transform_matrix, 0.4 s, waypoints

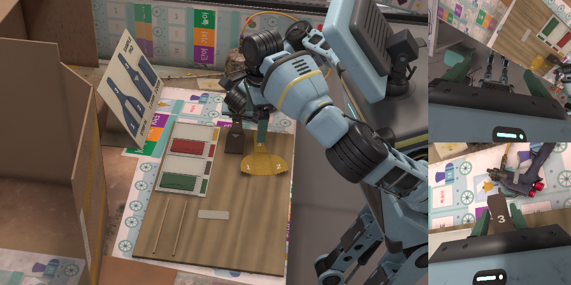R 328 -583 825, -16 -59 -79, -96 27 0, 43. L 433 69 1326, 0 0 -100, 0 -100 0, 110. Base. Camera 735 1190 2251, -14 -75 -65, -99 16 3
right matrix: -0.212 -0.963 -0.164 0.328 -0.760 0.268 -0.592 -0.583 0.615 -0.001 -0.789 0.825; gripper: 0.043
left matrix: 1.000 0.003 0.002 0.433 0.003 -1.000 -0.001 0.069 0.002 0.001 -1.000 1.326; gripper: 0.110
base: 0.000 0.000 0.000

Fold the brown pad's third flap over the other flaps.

right matrix: -0.165 -0.964 -0.209 0.330 -0.619 0.266 -0.739 -0.572 0.767 0.007 -0.641 0.833; gripper: 0.055
left matrix: 1.000 0.003 0.001 0.433 0.003 -1.000 -0.001 0.069 0.001 0.001 -1.000 1.325
